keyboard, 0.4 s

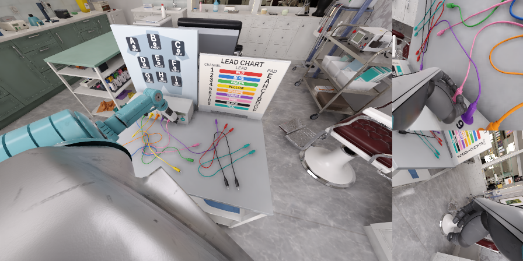R 504 423 -34, 42 91 -6, 14 0 99, 24, tips 15 27 124, 21 66 125, 4 66 125. L -165 569 567, -26 83 49, -87 -43 26, 1, tips 20 -36 105, 18 -59 107, 7 -45 62. Base. Head 43 50. Camera 602, 0 76 65, 100 0 0

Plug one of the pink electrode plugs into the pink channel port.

L> d2 w8 x1 thumb 0 0 -2 index 0 -1 0
